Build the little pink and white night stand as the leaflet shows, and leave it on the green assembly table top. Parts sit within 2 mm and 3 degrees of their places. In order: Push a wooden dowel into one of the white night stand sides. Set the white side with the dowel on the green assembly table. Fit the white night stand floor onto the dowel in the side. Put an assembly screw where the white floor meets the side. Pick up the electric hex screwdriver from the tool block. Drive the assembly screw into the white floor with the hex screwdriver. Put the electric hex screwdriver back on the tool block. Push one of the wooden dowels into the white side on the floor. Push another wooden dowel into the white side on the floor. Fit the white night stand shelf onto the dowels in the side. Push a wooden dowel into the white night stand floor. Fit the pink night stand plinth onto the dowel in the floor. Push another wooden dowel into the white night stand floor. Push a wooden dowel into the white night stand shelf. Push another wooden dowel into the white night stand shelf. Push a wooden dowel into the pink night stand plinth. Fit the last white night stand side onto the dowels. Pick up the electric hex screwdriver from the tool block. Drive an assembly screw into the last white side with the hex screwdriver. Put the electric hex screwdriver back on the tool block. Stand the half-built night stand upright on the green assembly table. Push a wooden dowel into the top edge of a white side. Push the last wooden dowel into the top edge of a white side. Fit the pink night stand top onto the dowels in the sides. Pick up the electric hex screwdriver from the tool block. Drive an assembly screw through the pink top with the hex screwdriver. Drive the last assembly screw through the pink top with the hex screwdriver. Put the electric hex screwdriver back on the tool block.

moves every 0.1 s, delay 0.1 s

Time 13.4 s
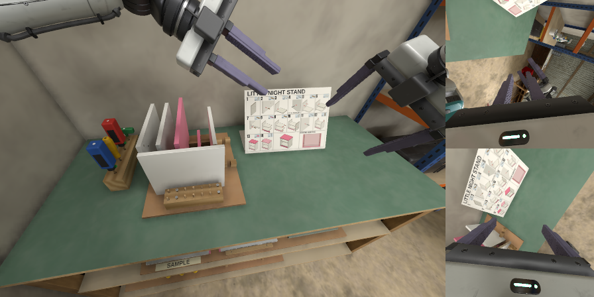C544 R572554332496588547544544422128e624534260 L521528339587549500542426552036e400507297 E506543

L494488520494489486500e486512497
L494487520494489486500e487513497
L493487521494489486500
L493487521494489486500
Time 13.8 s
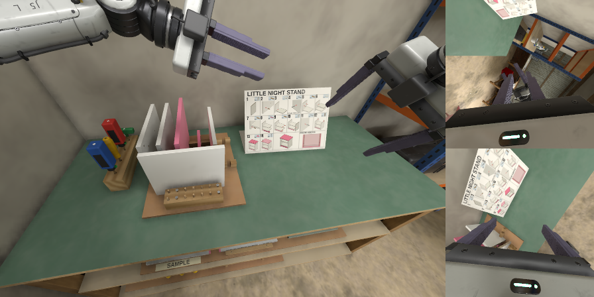C544 R572554332496588547544544422128e624534260 L518522350595528513513425565036e394513295 E506543

L492489520494489487500
L490491519493488487500
L488494517493488488500
L484498516492487490500
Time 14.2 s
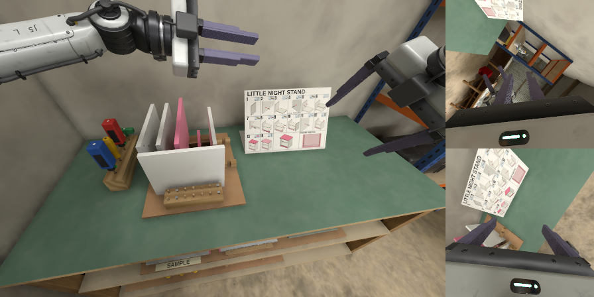C544 R572554332496588547544544422128e624534260 L514518357596513526489432572036e390518294 E506543

L483502514492487492500
L489502508495492495500
hold
L500500500500499500500
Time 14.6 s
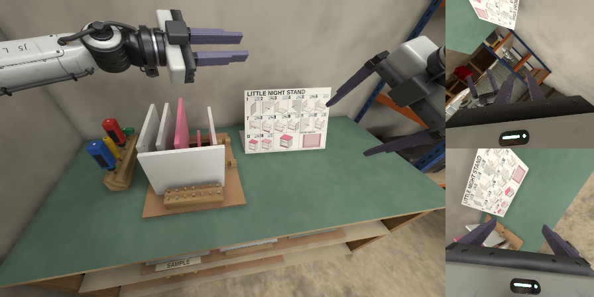C544 R572554332496588547544544422128e624534260 L509519362592506539472440575036e386519291 E506543

hold
hold
L490506504496494498500
L480512508491488496500
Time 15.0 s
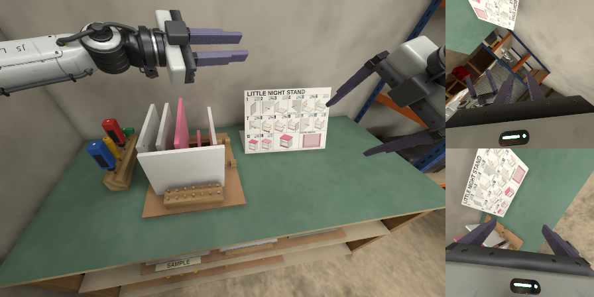C544 R572554332496588547544544422128e624534260 L507520362590506543468442575036e385517289 E506543

L475516507489485497500
L473519505489485498500
L472520504489485499500
L471522504488485499500
